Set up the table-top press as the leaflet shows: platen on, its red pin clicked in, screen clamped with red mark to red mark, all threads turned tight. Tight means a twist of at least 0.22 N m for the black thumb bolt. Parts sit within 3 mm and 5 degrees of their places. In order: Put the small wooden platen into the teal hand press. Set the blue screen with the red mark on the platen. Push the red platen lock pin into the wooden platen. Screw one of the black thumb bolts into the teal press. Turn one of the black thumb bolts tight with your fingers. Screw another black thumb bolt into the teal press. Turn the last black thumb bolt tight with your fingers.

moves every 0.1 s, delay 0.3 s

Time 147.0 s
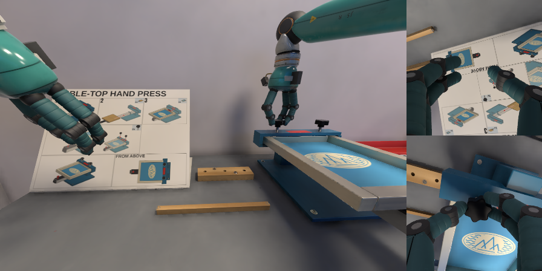C517 R557519356500600501599500516023t500482645i512520646m488525646e592469290 L448518306509588546405494529034t500526645i512475646m488475646e375480249

R499499495499560501500
R498499495498560501500
R497499495498560501500
R497499495499560501500
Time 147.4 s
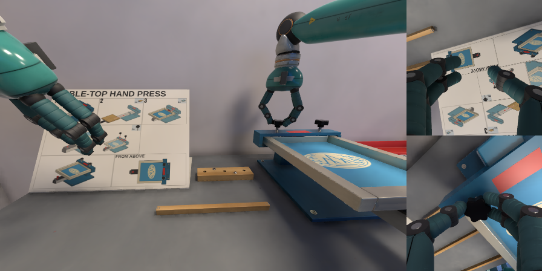C517 R558519356500600501574500433023t500481645i512519646m488524646e592470290 L448518306509588546405494529034t500526645i512475646m488475646e375480249

R496499496499559501500
R496499496499560501500
R495499497499559501500
R495499498499560501500t500530484i500478490m500480492
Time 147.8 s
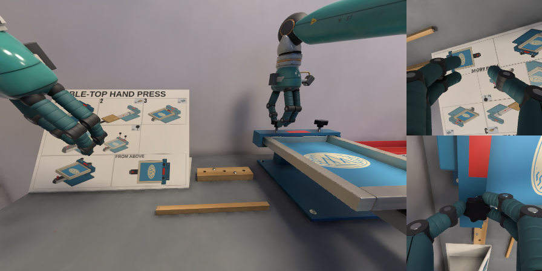C517 R559519356500600500494500400022t500481645i512518646m488523646e592471290 L448518306509588546405494529034t500526645i512475646m488475646e375480249

R495499498499560500500
R495499499500560500500
R495499499500559501500
R496499500500560501500e499505500
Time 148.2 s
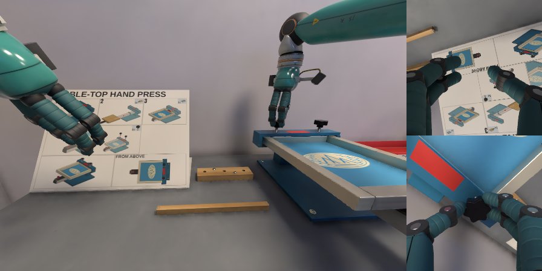C517 R559519355500600500419500442022t500481645i512518646m488523646e593471290 L448518306509588546405494529034t500526645i512475646m488475646e375480249

R496499500500560501500
R497499501500555501500t500523490i500483494m500484495
R498499501500534501500t500508497i500494498m500494498
R499499502500508500500t500499500i500501500m500501500
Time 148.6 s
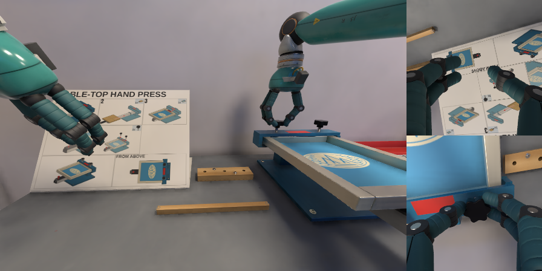C517 R558519354501600500404500526022t500481645i512518646m488523646e593473290 L448518306509588546405494529034t500526645i512475646m488475646e375480249

R499499502500478500500t500498500i500502500m500502500
R500499502501455500500t500498500i500503500m500503500
R500500502501444500500t500497500i500504500m500504500
R500500502500440500500t500493500i500507500m500504500
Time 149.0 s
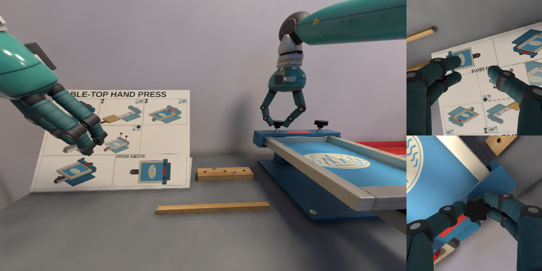C517 R558519354500600500418500557026t500479645i512520646m488525646e593473290 L448518306509588546405494529034t500526645i512475646m488475646e375480249

R498500502500440500500t500493500i500506500m500501500
R499500501501440500500
R500500500501441500500t500498500
R500500500500441500500i500501500
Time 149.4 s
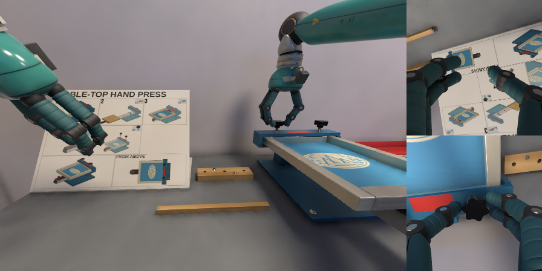C517 R558519355500600500402500478037t500473645i512525646m488529646e592472290 L448518306509588546405494529034t500526645i512475646m488475646e375480249

R499500501500441500500t500501500
R498500501501441500500
R499500500501440500500
R499500500501440500500
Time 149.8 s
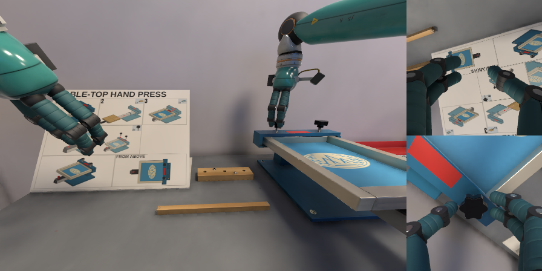C517 R558519355500600500456500410041t500469645i512528647m488528646e592471290 L448518306509588546405494529034t500526645i512475646m488475646e375480249

R499499500501440500500
R499499499501441500500
R499500499500441500500
R499500499500440500500
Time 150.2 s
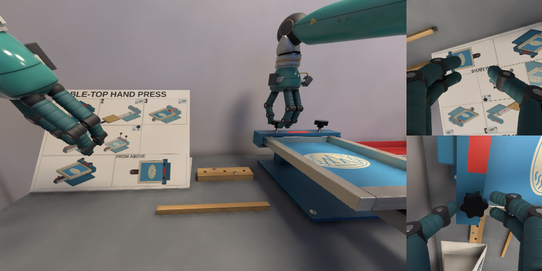C517 R557519355500600500543500409041t500470645i512528647m488528646e592471290 L448518306509588546405494529034t500526645i512475646m488475646e375480249

R499500499501441500500
R500500499501441500500
R501501499501441500500
R501500499500440500500
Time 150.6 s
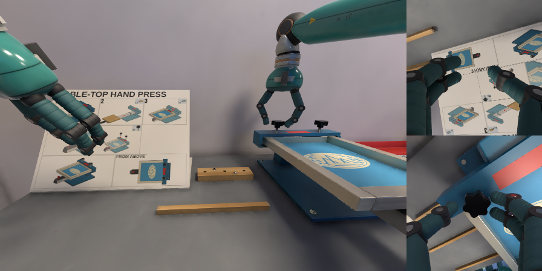C517 R557519355500600499597500476041t500470645i512528647m488528646e592470290 L448518306509588546405494529034t500526645i512475646m488475646e375480249

R501500499500440500500
R500500499501440500500
R501500499501441500500m500500501
R502500499501441500500
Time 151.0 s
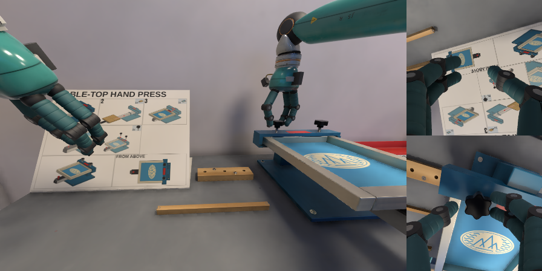C517 R557519355500600500580500561041t500470645i512528647m488528646e592470290 L448518306509588546405494529034t500526645i512475646m488475646e375480249

R501499500500440500500
R501500500500445500500t500504500i500496500m500496500
R500500500500465500500t500505500i500495500m500494500
Rt500505500i500495500
